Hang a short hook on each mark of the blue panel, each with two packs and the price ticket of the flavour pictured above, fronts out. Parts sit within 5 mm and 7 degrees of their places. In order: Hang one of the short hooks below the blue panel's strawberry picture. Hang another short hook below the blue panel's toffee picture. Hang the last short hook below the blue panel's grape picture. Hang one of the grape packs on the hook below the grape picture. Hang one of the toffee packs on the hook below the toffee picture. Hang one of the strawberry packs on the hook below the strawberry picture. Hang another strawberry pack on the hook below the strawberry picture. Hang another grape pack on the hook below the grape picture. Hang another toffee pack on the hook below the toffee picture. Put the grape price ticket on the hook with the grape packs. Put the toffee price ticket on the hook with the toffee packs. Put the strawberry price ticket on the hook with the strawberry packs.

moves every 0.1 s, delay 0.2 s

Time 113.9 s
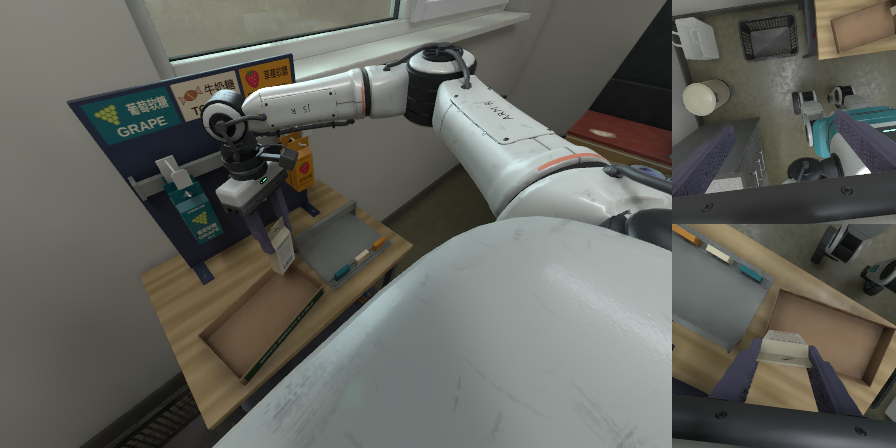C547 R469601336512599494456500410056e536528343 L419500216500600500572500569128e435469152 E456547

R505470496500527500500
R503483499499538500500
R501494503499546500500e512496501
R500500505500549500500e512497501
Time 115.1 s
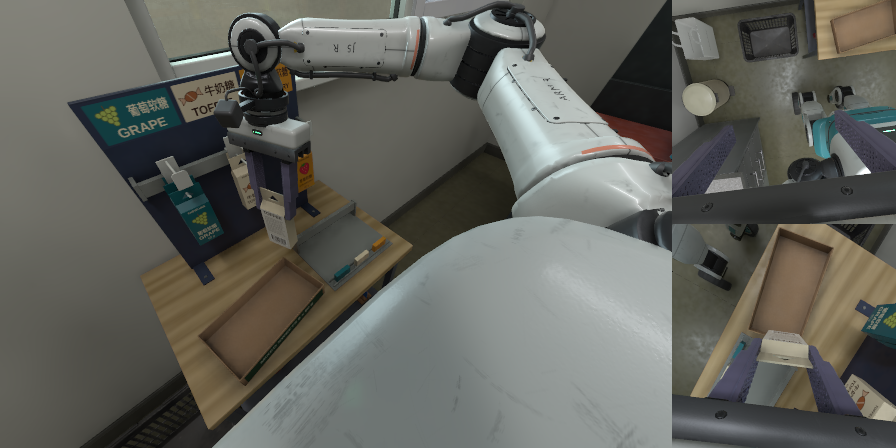C547 R471586339491599489420500560056e552522343 L419501216500600500572500569128e435469152 E456547

R501499507500550500500
R501499507500549500500
R501499507500549500500
R501499507500550501500
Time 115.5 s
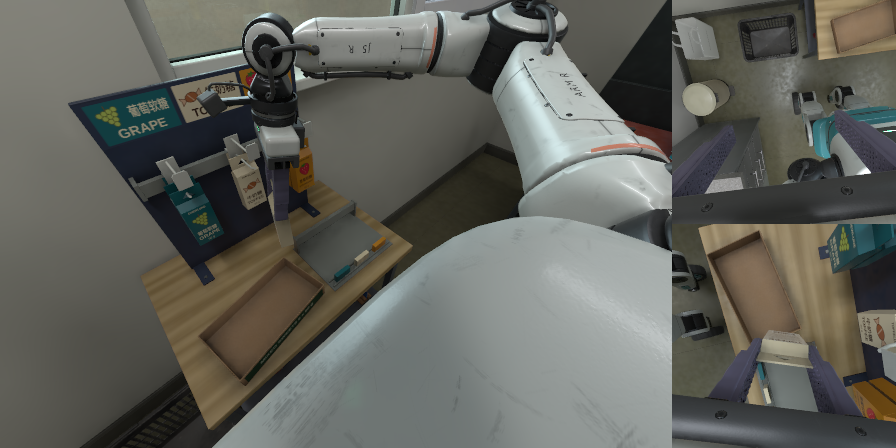C547 R471586342486599498482500598056e556519342 L419501216500600500572500569128e435470151 E456547

R500499508500549501500e496491498
R495499514499544500500
R489499519499537500500
R486500520500522500500
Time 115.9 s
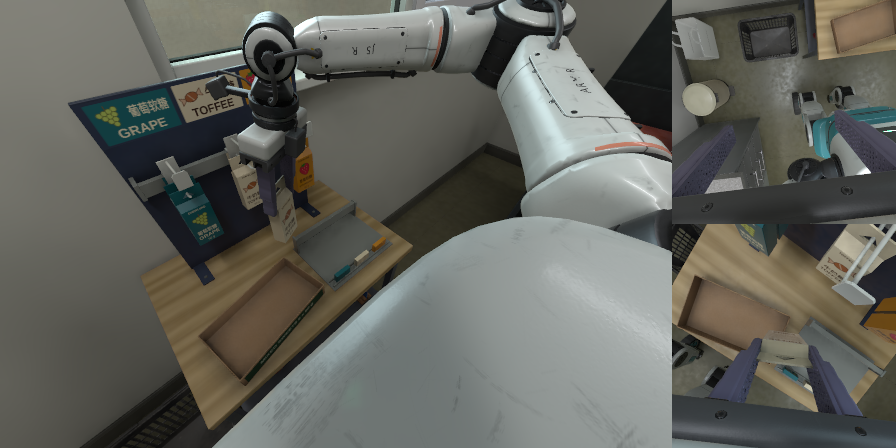C547 R471585345487599508552500586056e554516341 L419501216500600500572500569128e435469152 E456547

R486500516501508500500
R492500509
hold
hold
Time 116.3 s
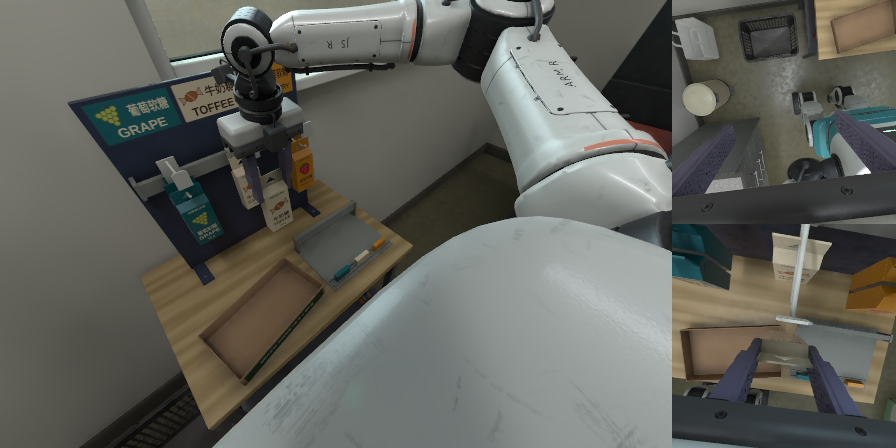C547 R466585353490599511573500568056e547516341 L419501216500600500572500569128e435469151 E456547

hold
R494499505
R489499511
R485500514499501500500
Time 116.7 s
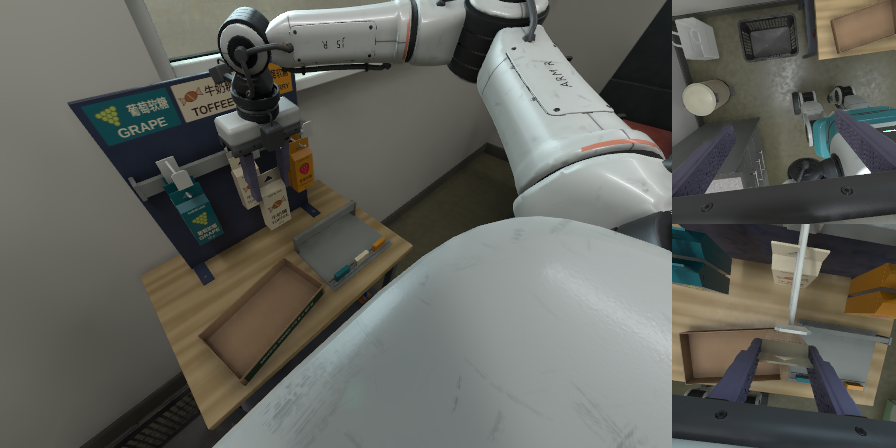C547 R465585353490599511573500568056e546516341 L419501216500600500572500569128e435469152 E456547

R485500516
R487500513500500500500
R490500510
R492501509
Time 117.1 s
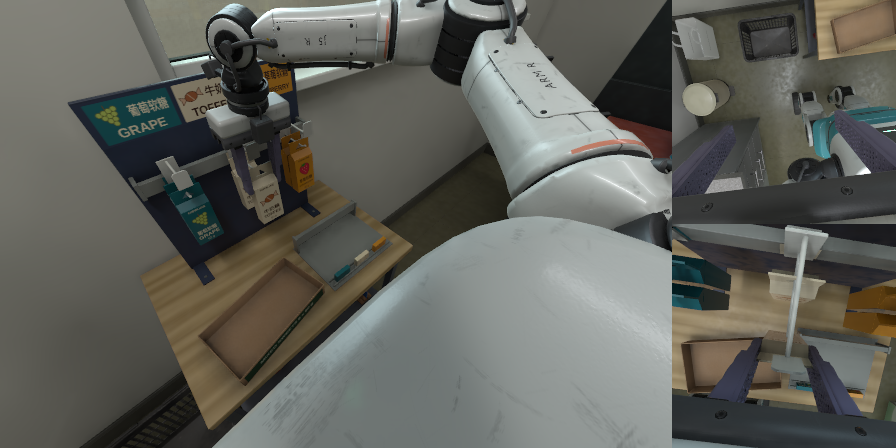C547 R459585360491599510574501567056e539517341 L419501216500600500572500569128e435469151 E456547

R494502508
R494503507
R493504507
R493503508
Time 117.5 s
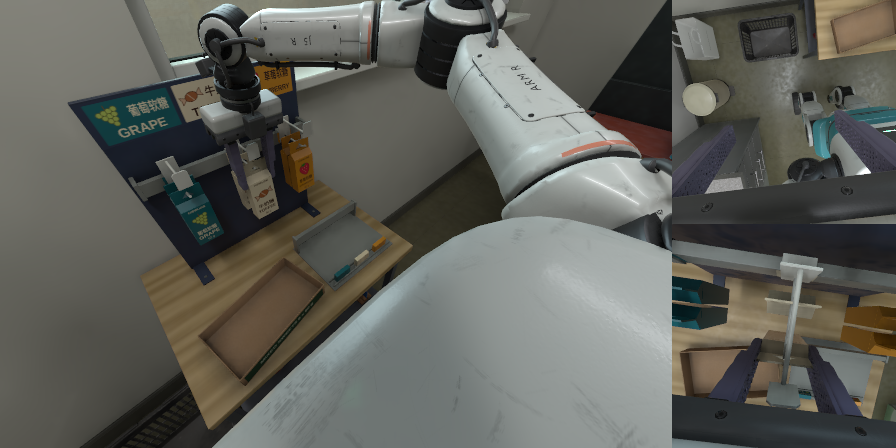C547 R456586363491599510574500568056e535518341 L419501216500600500572500569128e435469152 E456547

R493502508
R494503506
R496504505
R497503503
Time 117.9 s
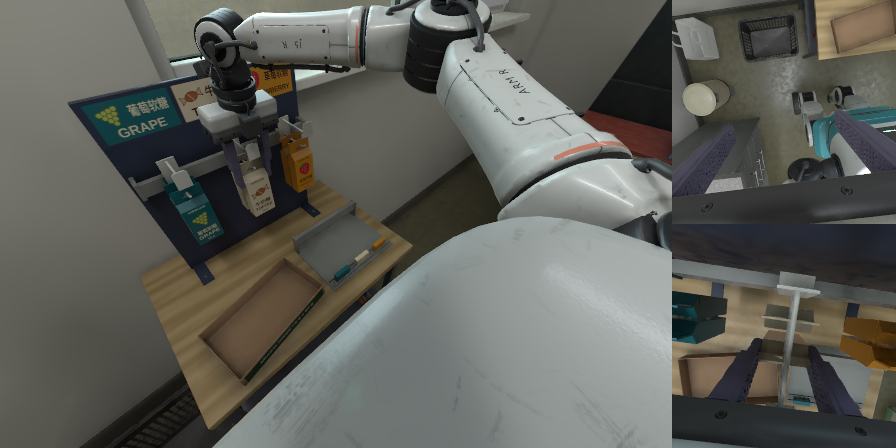C547 R453587367491599510574500568056e532519340 L419501216500600500572500569128e435469152 E456547

hold
hold
hold
R501500500500500500517
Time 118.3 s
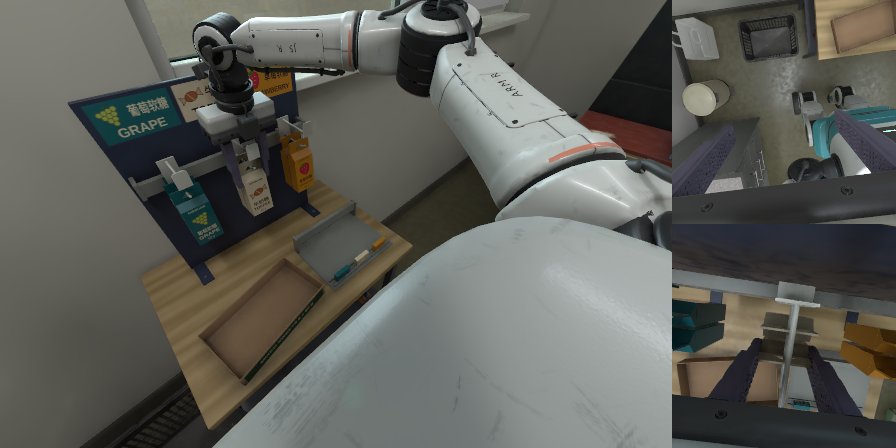C547 R452588368490599510574500568056e531520340 L419501216500600500572500569128e435469152 E456547

hold
hold
hold
hold
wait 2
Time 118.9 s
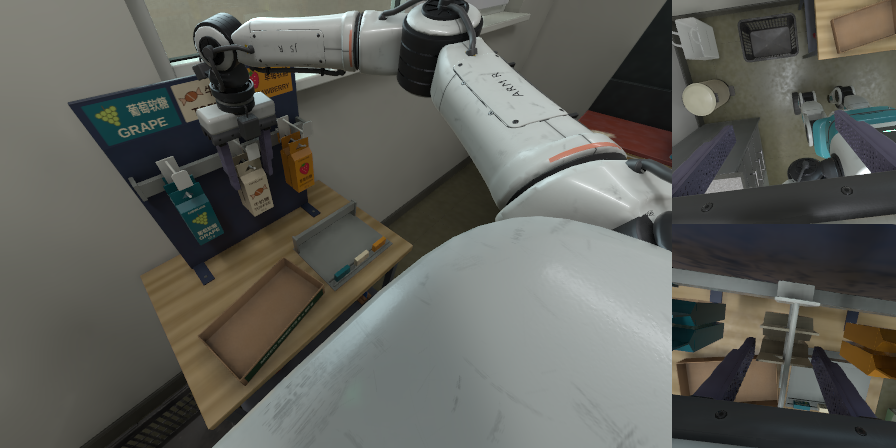C547 R452588368490599510574500568073e531520340 L419501216500600500572500569128e435469152 E456547

hold
R505498494
R512497486
R521495477e527490502
R529495469500499500500
R532497467499491500500
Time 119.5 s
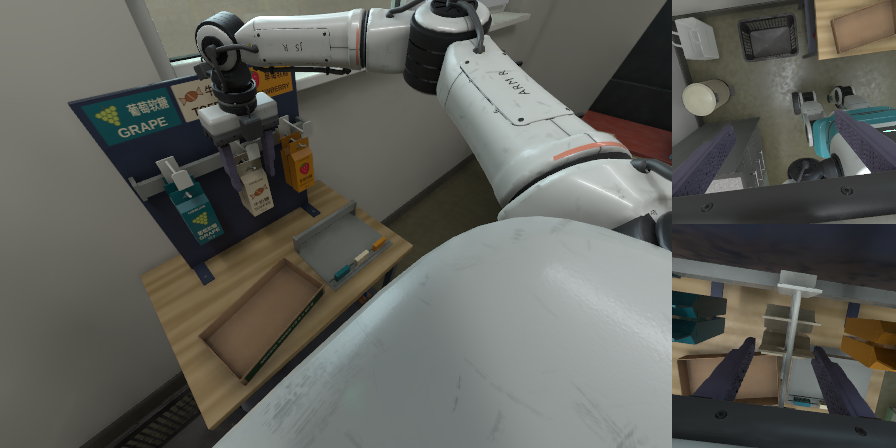C547 R456587364490599510574500568073e538517341 L419501216500600500572500569128e435469151 E456547

R532502471499481499497
R527510481499468499500
R521516489499458499500
R519519494499453499500
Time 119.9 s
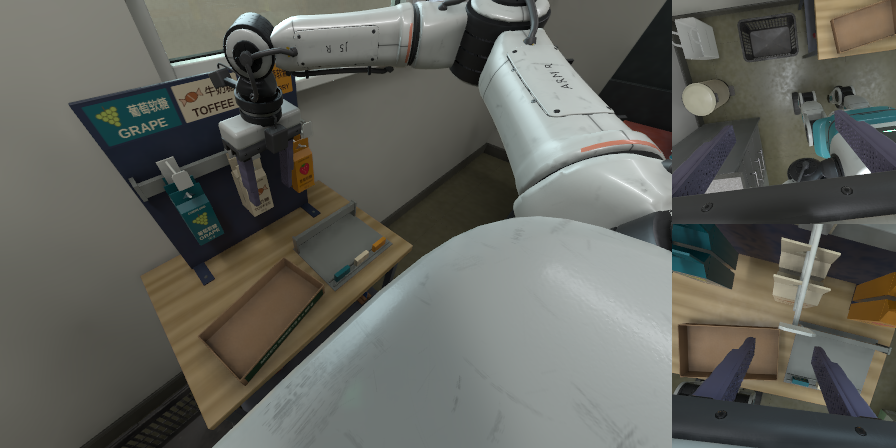C547 R469587351488599509559500581073e553518342 L419501216500600500572500569128e435470152 E456547

R519519495500452499500e517513500
R519519495500452499497e516510499
R519519494500452500500e513510499
R520519494500452500497e511511499
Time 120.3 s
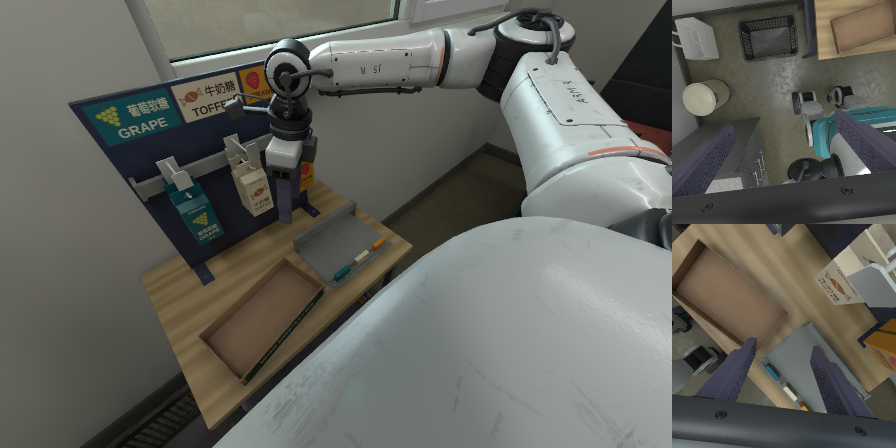C547 R477595348487599499492500600067e562524342 L419501216500600500572500569128e435470151 E456547

R520518495500452499500e509509499
R520519496500453499500e508508499
R520519496500453500500e507507499
R521519496501452500500
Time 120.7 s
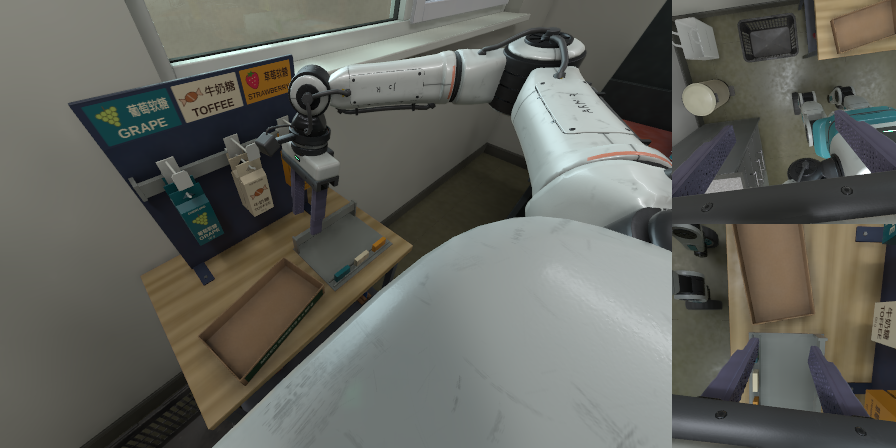C547 R486603346491599491428500570064e566528341 L419501216500600500572500569128e435469151 E456547

R521518496501452500500
R520518497501452499497
R520519497501452500497
R520525497500453500500e504506499
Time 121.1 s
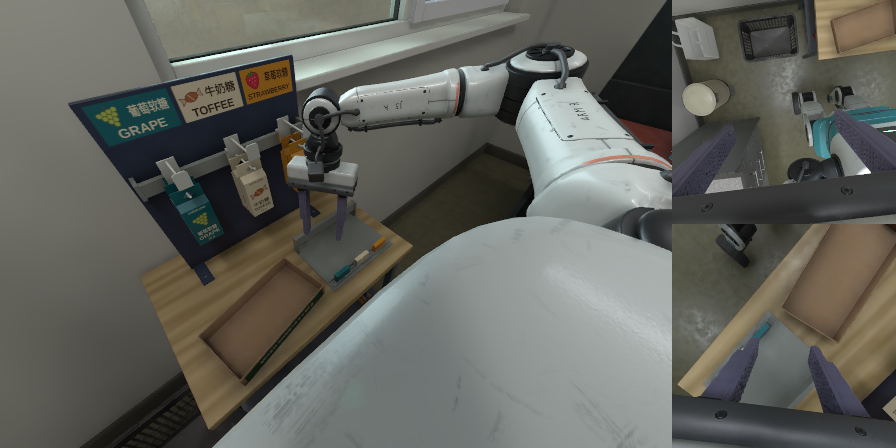C547 R495612344499599488400500506064e569532341 L419501216500600500572500569128e435470151 E456547

R519531497500456500500e504505499
R513540498501468500497
R507545499501482500500
R503537500500492500500
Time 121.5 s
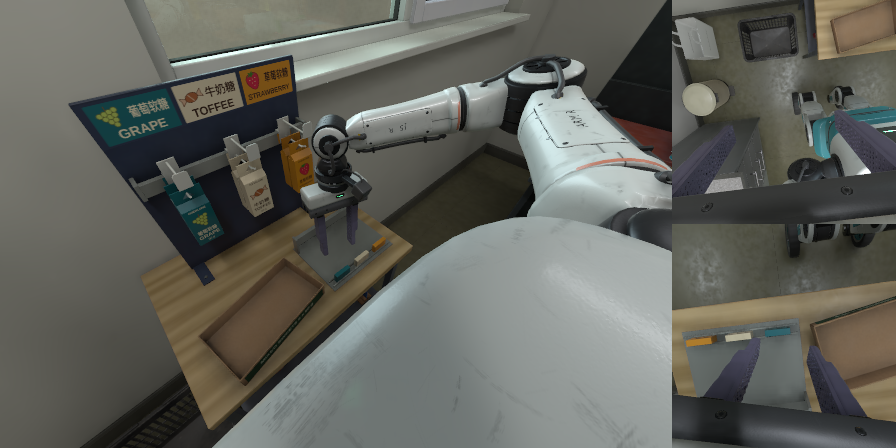C547 R503624343506599491418500443061e570535341 L419501216500600500572500569128e435470152 E456547

R501523500
R500511500
hold
hold
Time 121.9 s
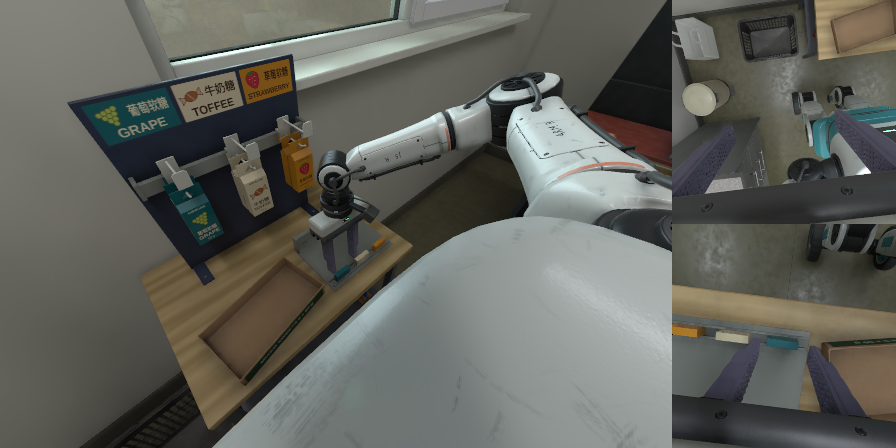C547 R504638342507599492425500434061e567539341 L419501216500600500572500569128e435469151 E456547

hold
R500505501
R501511501
R501515501
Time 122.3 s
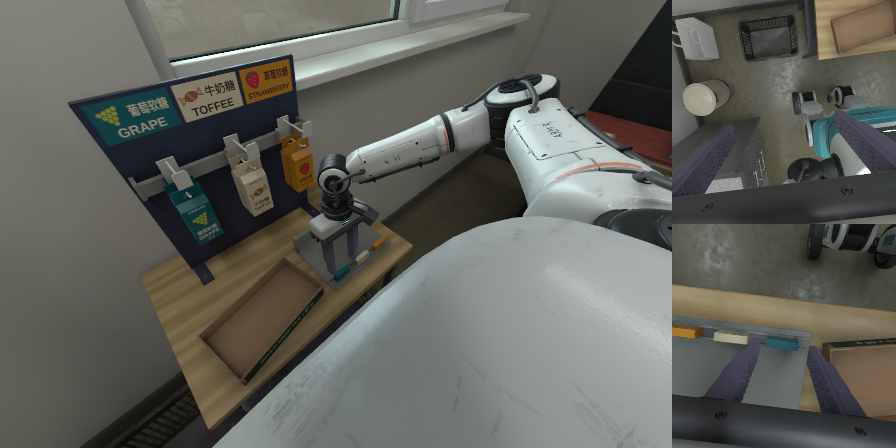C547 R504639343507599492425500434061e567539341 L419501216500600500572500569128e435469152 E456547

R500516501501500501500
R500516500
R500515500
R500514500
